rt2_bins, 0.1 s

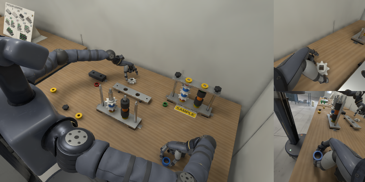R 385 -411 22, -48 5 -88, 10 99 0, 32, tips 15 22 125, 24 68 126, 6 69 126, -10 41 58, -22 41 53. L 739 119 58, -6 -48 -88, -99 12 0, 60, tips 15 5 124, 15 -98 125, 6 -44 74, -10 -41 66, -21 -39 60. Camera -29 -520 849, 58 44 -69, 64 -77 4

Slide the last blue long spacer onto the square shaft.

0 128 128 128 128 128 128 209 128 130 128 128 128 128 128 128 128 128 128 128 128 128 128 128 128 128 128 128 128 95 128 128 128 128 128 128 128 128 128 128 128 128 128 128 128
